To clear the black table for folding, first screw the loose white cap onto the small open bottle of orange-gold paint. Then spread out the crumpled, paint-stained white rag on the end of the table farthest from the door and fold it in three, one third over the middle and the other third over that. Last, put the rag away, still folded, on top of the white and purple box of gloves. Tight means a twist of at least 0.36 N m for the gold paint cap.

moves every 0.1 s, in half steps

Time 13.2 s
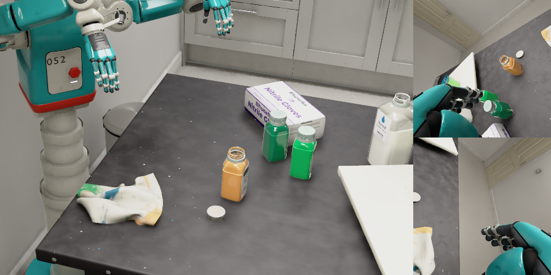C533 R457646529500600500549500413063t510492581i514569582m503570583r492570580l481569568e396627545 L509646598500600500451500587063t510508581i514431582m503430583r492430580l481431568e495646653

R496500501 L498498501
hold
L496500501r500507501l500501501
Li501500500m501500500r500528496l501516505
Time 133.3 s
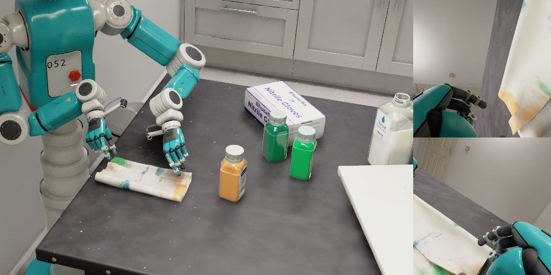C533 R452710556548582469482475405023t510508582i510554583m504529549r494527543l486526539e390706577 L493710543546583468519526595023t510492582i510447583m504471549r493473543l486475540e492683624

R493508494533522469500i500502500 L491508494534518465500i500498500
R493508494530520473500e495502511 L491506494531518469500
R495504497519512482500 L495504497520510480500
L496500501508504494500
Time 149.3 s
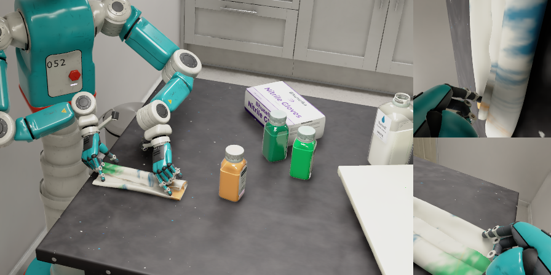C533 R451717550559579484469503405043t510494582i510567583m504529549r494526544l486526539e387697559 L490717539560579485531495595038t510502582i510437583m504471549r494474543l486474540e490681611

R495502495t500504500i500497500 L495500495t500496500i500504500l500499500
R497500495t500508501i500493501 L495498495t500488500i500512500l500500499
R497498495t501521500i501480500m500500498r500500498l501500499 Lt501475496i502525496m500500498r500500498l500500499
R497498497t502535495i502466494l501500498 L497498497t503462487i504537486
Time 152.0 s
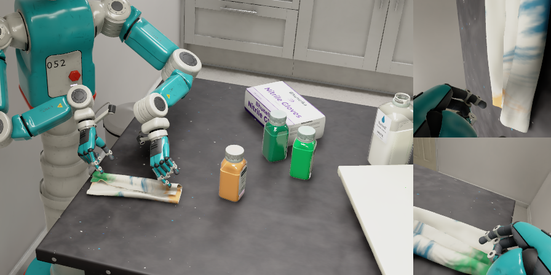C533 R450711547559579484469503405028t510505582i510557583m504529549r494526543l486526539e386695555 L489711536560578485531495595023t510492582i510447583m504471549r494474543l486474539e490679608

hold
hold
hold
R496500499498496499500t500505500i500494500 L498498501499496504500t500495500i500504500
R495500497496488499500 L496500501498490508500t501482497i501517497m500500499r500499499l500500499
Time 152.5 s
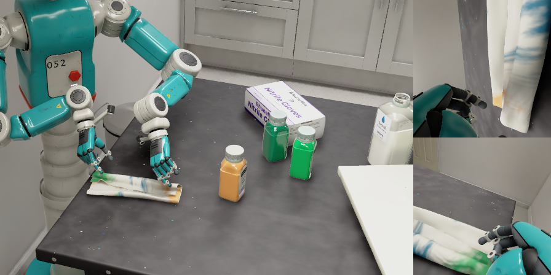C533 R450711547560579484471503404025t510507582i510554583m504529549r494526543l486526539e386695555 L489711536559580486529496596020t510490582i510449583m504471549r494474543l486474539e490679608

R495500495495482497500t500505500 L494500500499486510500t500493499i500506499m500500501r500499500l501500500
R495502495493480496500t500505500i500497500 L492500500499484510500t502480494i503519494m500500499r500499499l500500499
R495504497492480498500t500510499i501490499 L492502498499482512500t499506501i499494501m500500501r500500501l500500501
R495506497494482498500t500502500i500499500 L494504500497482512500i499493502
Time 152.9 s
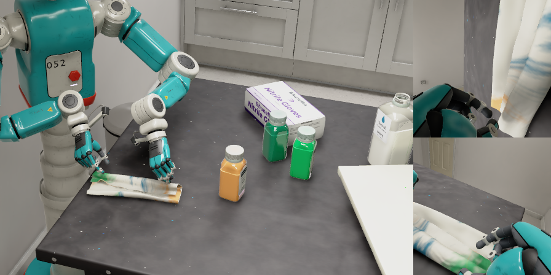C533 R449712546563577489485498401013t510515582i510546582m504529549r494526543l486526539e380693554 L488712535553584492517498598003t510478580i512460581m504471549r494473543l486474539e489680607

R495510497496488499500t500512498i501488498m500500499r500500499 L496506501497484510500t499512503
R496514499498492499500t500497500i500504500m500500501r499500500 L496508501498488508500
R498514499 L498510501
R498514501i499507501m500500501 L498512501499498502500
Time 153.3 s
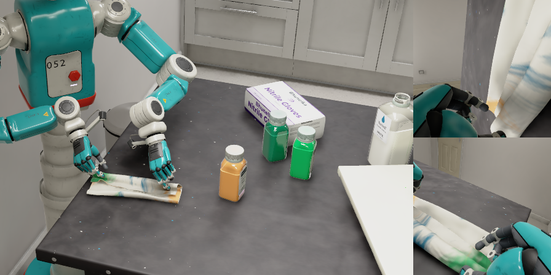C533 R449715545564577492490497401014t510514582i510548582m504529549r493526543l486526539e377693553 L487714535550586495510500599016t510487582i510452583m504471549r494473544l486474539e487682606

R498514501 L498514501
R498514501 L498514501
hold
hold
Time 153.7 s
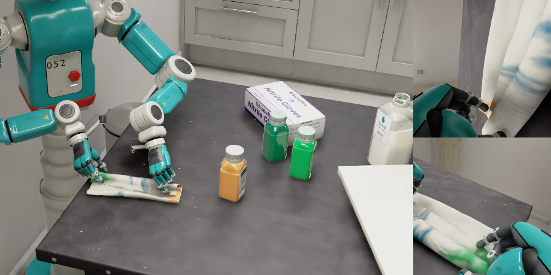C533 R449717545564577492490497401017t510512582i510550583m504529549r493526543l486526539e377694554 L487716535550587495510500599016t510487582i510451583m504471549r494473544l486474539e487683606

hold
hold
hold
L501498504
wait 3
R499500504t500503500i500496499m500500499 Lt500494499i500505499
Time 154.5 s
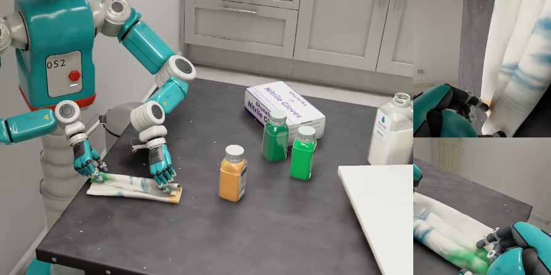C533 R449717545564577492490497401017t510512582i510550583m504529549r493526543l486526539e377694554 L487716535550587495510500599016t510487582i510452583m504471549r494473544l486474539e487683606

Rt500506500i501493499m500500498r500501499l500500499 Lt500492499i500507499m500500498r500500498l500500498
R498498506t500504500i500495500m500500499r501500500l501500500 Lt500496499i500503499m500501500r499500500l501500500
R500498506t500504501i500497501m500500501 Lt500495499i500505499m500500499r500500499l500500499
R500498506t500503501i500497501m500500501r500500501l500500501 Lt500501500i500500501m500500501r500500501l500500501
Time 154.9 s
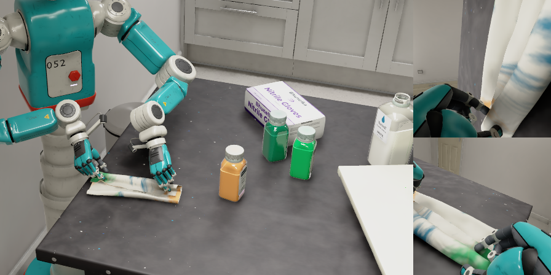C533 R449717546564577492490497401009t510517582i510544583m504529549r494526543l486526539e377694555 L487716535550587495510500599006t510481581i510458582m504471548r493473543l486474539e487683606

R498500506t500501500i500499500 Lt500496499i500504499m500500499r500500499l500500499
R498500506t500507498i501492498m500500499r500500499l500500499 Li501504499m500500498r500500498
Rt500501500i500499500m499500500r500500499l501500500 Lt500500501i500502500m500500501r500500501l500500501
R499498504m500500501r501500500l501500500 Lt500498500i500503500m500499500r500499500l501500500
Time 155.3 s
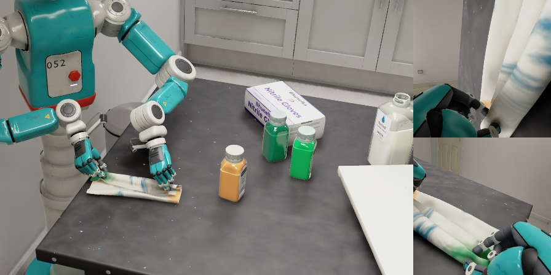C533 R449717546564577492490497401003t510521582i511540582m504529549r494526543l486526539e378694555 L487716535550587495510500599003t510479581i511460582m504472548r494473543l486474539e487683606

Rt500502500i500498500m500500501r500500501 Lm500500499r500500499l500499499
Rt501506498i501493498m500500498r500500499l500500499 Lt501496499i501504499l501500498
Rt500507498l500500498 L498498501i501503499m500500498r500500498
R498494501r500500498 L498494501t500497499m500500498l500500498
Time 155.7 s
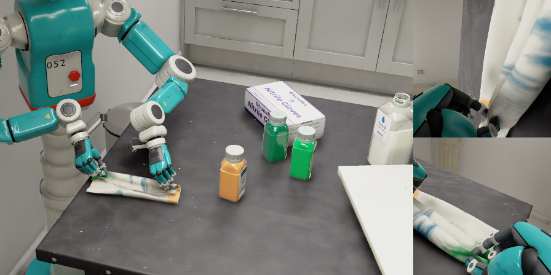C533 R449717547564577492490497401000t511525581i511535581m504529547r494526542l486526538e378694555 L487716535550587495510500599000t510476581i511464581m504471546r494473541l486474537e487683606

R498488501m500500498r500500498e504492491 L498488501i500502500
R498482501l500500499e505490489 L499484502r500500499
R499478502m500500498 L499482502
R499478502r500501499 L498480501t501498500i500502499
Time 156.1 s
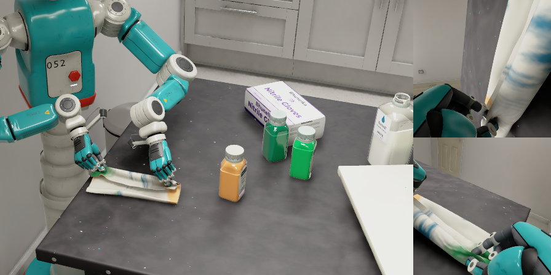C533 R449713547564577492490497401000t510525581i511535581m504529545r494526541l486526537e378693553 L487713535550587495510500599000t510475580i511465582m504471545r494473540l486474536e487682606

R498480501l500501499 L498482501
hold
hold
R499498502
hold
